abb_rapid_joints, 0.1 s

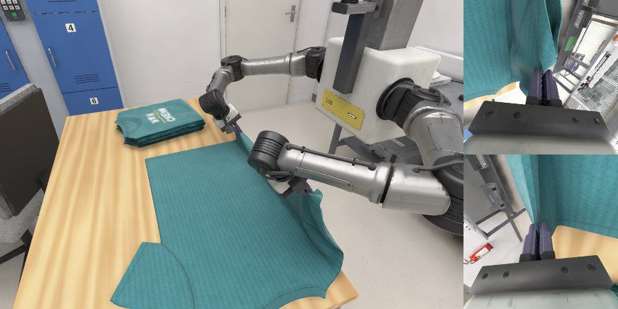R joints 76 45 -86 106 111 -104 -26, 401 -208 74, -59 0 -81, 81 0 -59, 3. L joints 97 51 -99 104 126 -109 -33, 409 268 167, -64 0 -77, -77 0 64, 4. Torso joints 222. Base. Camera 753 667 622, -29 -76 -58, -94 35 0
T_ROB_R: MoveAbsJ [76.2,45.1,-85.5,106.4,111.2,-104.5,-25.6], vmax, fine, tool0;
T_ROB_R: g_MoveTo 3.5;
T_ROB_L: MoveAbsJ [96.5,51.3,-98.7,104.2,125.6,-108.8,-33.0], vmax, fine, tool0;
T_ROB_L: g_MoveTo 4.1;
Set_torso [221.5];
Set_base [0.0,0.0,0.0];

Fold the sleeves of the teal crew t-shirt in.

T_ROB_R: MoveAbsJ [78.4,43.8,-88.4,103.0,113.2,-104.3,-27.8], vmax, fine, tool0;
T_ROB_R: g_MoveTo 0.4;
T_ROB_L: MoveAbsJ [99.4,47.2,-104.7,97.0,126.3,-108.3,-38.3], vmax, fine, tool0;
T_ROB_L: g_MoveTo 6.1;
Set_torso [220.0];
Set_base [0.0,0.1,0.0];
